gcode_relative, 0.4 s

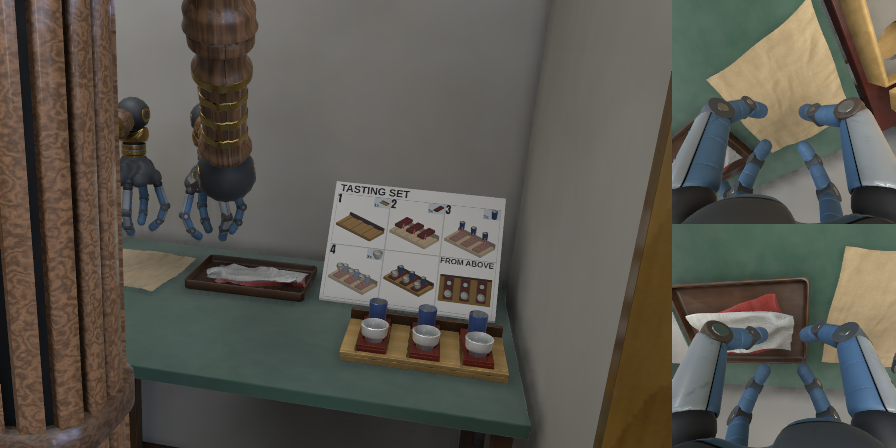R 697 -24 125, 0 -9 -100, 73 68 -6, 68, tips 0 -44 179, 44 0 179, 0 44 179, -44 0 179. L 688 186 121, 0 -1 -100, -18 98 0, 64, tips 0 42 178, 45 0 179, 0 -41 178, -45 0 179. Base. Camera -776 -558 617, 95 14 -28, 17 -98 6

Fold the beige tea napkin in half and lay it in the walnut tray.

T1 G91 G1 X-8.7 Y41.1 Z-8.2 A-1.2 B0.1 C-0.5 S68.6
T2 G91 G1 X-0.8 Y33.3 Z1.5 A0.1 B-0.2 C11.1 S67.2
T2 M100 (middle) 0.0 -1.8 -0.1
